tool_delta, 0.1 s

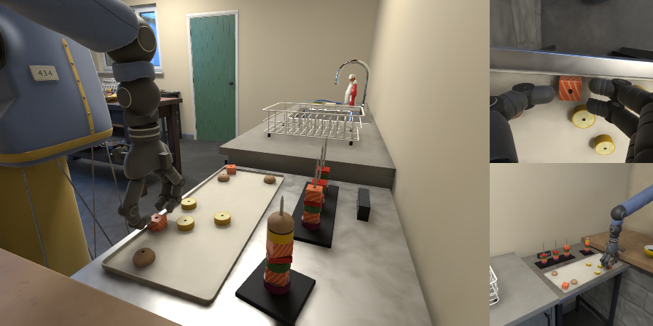R -197 307 498, 1 100 1, 35 -1 94, 41, tips 0 -33 158, 15 31 160, -15 31 160. Camera 340, 0 34 94, 100 -1 0

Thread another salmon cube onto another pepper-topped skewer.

R500498514500499500501t500500500i500500500m500500500
